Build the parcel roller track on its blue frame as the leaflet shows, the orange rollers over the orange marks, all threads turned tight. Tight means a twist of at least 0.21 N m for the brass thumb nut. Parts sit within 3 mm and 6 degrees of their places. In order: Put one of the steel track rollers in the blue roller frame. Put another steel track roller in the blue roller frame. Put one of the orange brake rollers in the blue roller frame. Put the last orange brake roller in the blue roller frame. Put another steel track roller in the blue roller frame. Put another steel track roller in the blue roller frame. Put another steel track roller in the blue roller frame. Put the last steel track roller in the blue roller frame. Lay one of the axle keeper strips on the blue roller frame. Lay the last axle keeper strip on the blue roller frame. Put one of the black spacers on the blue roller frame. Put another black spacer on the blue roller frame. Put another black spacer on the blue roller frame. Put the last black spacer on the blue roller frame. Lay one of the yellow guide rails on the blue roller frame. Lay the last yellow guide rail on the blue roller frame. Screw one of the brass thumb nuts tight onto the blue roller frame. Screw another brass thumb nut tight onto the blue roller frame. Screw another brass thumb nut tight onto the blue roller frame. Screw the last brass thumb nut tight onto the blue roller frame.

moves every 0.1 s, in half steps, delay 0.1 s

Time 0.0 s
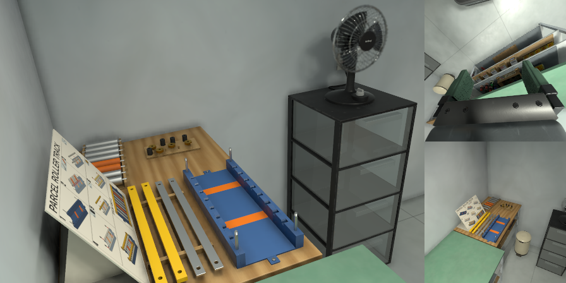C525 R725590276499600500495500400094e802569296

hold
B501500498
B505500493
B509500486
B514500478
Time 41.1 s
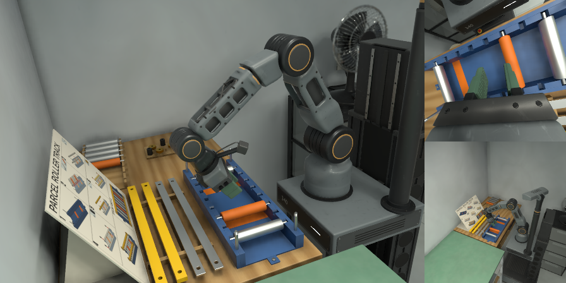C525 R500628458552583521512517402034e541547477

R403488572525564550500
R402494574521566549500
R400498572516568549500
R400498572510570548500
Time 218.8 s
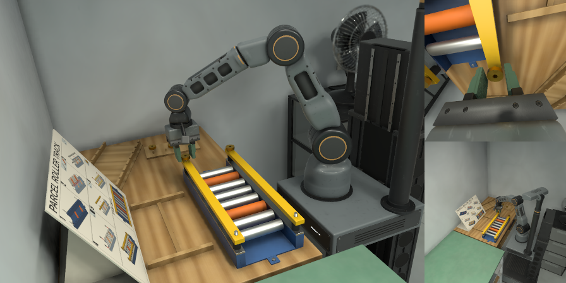C525 R466628505500600500411500455035e542545497

R500500500499396501500
R500500500499396501500
R500500500500396500500
R500500500500396500500
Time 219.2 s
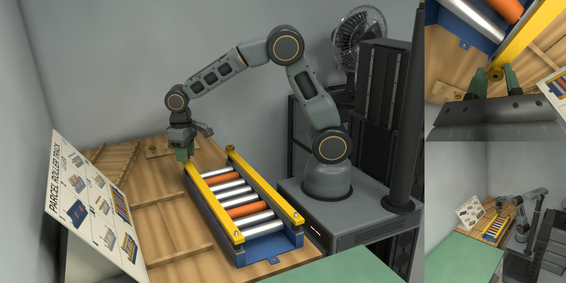C525 R466628505499600500469500405035e542545497

R500500500499396499500
R500500500499396499500
R500500500500396500500
R500500500500398500500
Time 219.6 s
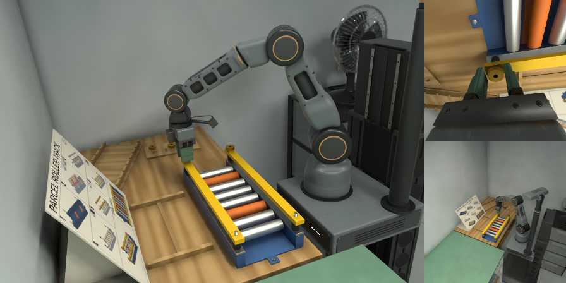C525 R465628505500600500545500411035e542545497

R500500500500396500500
R500500500500396500500
R500500500499396501500
R500500500497396500500
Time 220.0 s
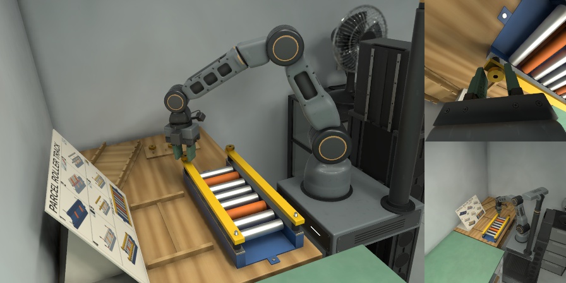C525 R466628505500600500595500469035e542545497

R500500500499396499500
R500500500500396500500
R500500500500396500500
R500500500500404500500
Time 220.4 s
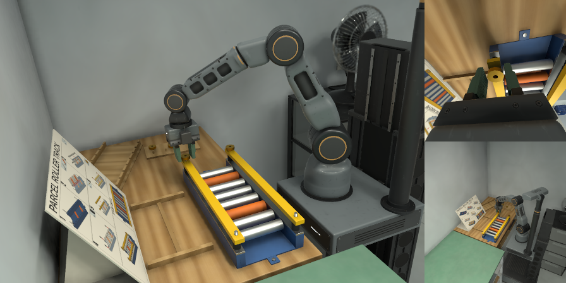C525 R465628505500600500589500545035e542545497

R500500500500440500500
R500500500500478500500
hold
hold
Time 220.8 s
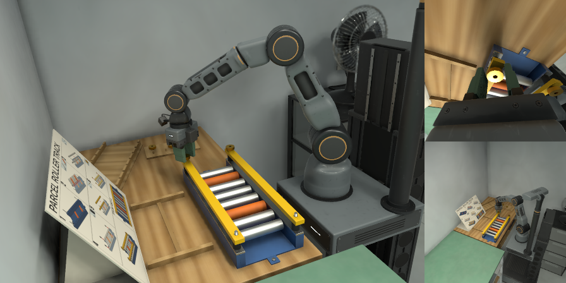C525 R465628505500600500559500581035e542545497

R500500500500502500465
hold
hold
hold
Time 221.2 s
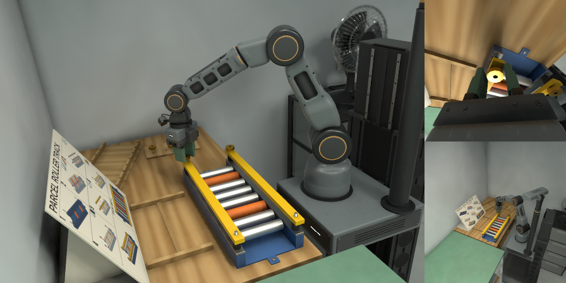C525 R465628505500600500560500580035e542545497

hold
hold
R500500500500506500500
R500500500500544500500
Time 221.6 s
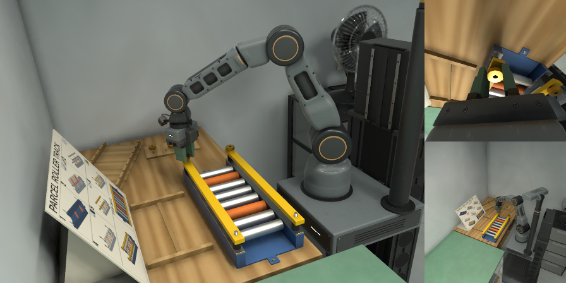C525 R465628505500600500560500580027e542545497

R500500500500584500500
R500500500500602500500
R500500500500604500500
R500500500501604501500
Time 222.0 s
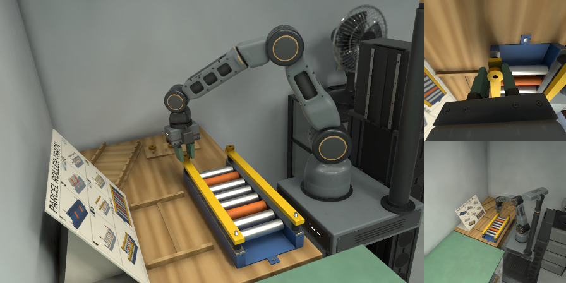C525 R466628505500600500592500540027e542545497

R500500500503604500500
R500500500501604499500
R500500500500604500500
R500500500501606501500
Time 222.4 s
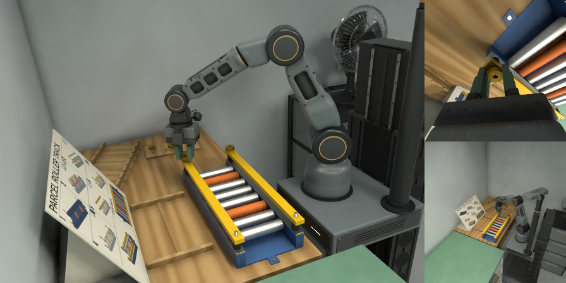C525 R466628505500600500593500464027e542545497

R500500500501606499500
R500500500501604499500
R500500500503604500500
R500500500501604499500
